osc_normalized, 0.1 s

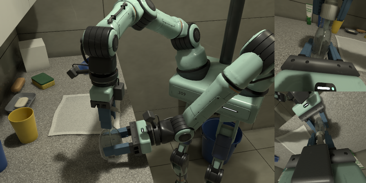R 543 -139 1004, 0 0 -100, 91 41 0, 31. L 549 -145 913, 66 -74 -14, -74 -67 0, 50. Camera 904 206 1419, -69 -47 -55, -56 83 -1

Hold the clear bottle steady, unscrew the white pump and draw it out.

[-0.011, 0.001, 0.087, 0.004, -0.031, -0.049, 1.00, 0.000, 0.000, 0.000, 0.000, 0.000, 0.000, 0.05]
